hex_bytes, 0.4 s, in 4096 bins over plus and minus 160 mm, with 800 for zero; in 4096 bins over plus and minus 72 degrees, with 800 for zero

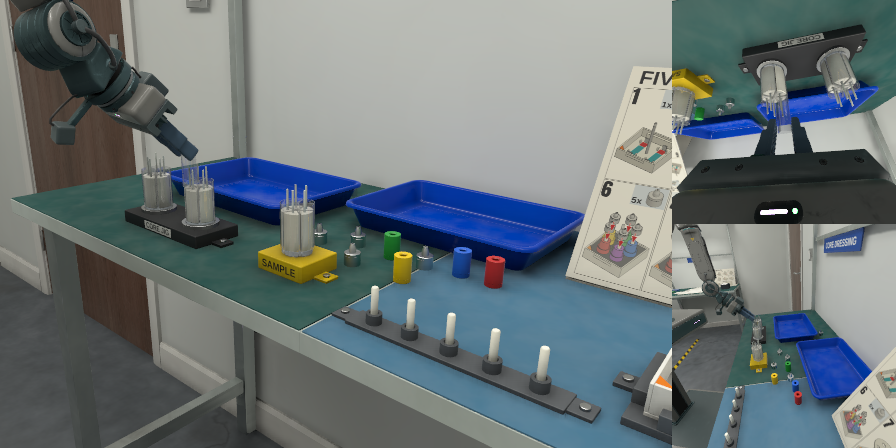R -220 167 840, 49 69 53, -71 -4 71, 20. Base. Camera 304, 1 31 95, 100 -2 0

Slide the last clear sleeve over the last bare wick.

8407F183D800800800D5D800800800
